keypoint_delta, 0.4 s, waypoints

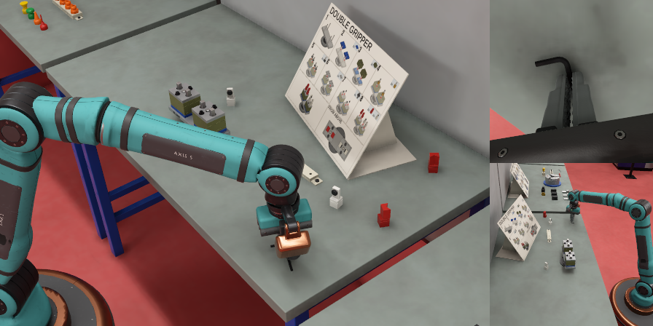R 1 1106 1094, 0 100 0, 98 0 17, 5. Base. Camera 1119, -5 62 79, 100 8 0

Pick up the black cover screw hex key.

R499483501505499499496499498 B500500500
